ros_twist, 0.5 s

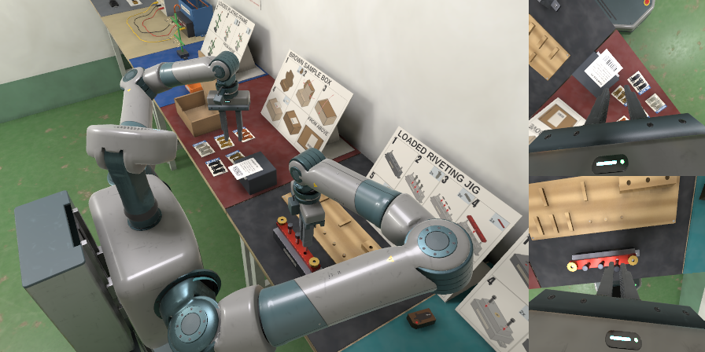R 421 -49 953, 1 0 -100, -27 -96 0, 14. L 431 411 1001, 0 0 -100, -83 55 -1, 35. Base. Camera 28 -600 1804, 33 66 -68, 87 -49 -4

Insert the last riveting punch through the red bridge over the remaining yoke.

right_twist: {linear: {x: 0.000, y: -0.001, z: -0.016}, angular: {x: 0.01, y: 0.00, z: 0.00}}
right_gripper: {position: 0.012}
left_twist: {linear: {x: 0.000, y: 0.000, z: 0.000}, angular: {x: 0.00, y: 0.00, z: 0.00}}
left_gripper: {position: 0.035}
cmd_vel: {linear: {x: 0.000, y: 0.000}, angular: {z: 0.000}}
